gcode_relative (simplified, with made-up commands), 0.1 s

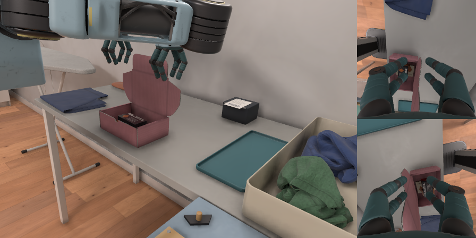R 479 -129 233, -2 0 -100, -98 19 2, 37, tips 19 -26 131, 19 28 132, -19 27 132, -19 -28 132. L 498 168 237, -2 0 -100, 99 14 -2, 34, tips 19 25 131, 19 -25 131, -19 -27 131, -19 26 131. Base. Camera -97 -676 404, 70 60 -38, 67 -74 5

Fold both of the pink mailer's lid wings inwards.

T1 G91 G1 X6.5 Y-0.9 Z0.1 A-0.1 B0.1 C2.0 S25.0
T2 G91 G1 X3.1 Y-4.8 Z-0.5 A0.1 B0.1 C-1.7 S32.6
T2 M100 (thumb) 0.0 3.6 1.3
T2 M100 (index) 0.0 -5.3 1.9
T2 M100 (middle) 0.0 -3.7 1.9
T2 M100 (ring) 0.0 4.1 1.4
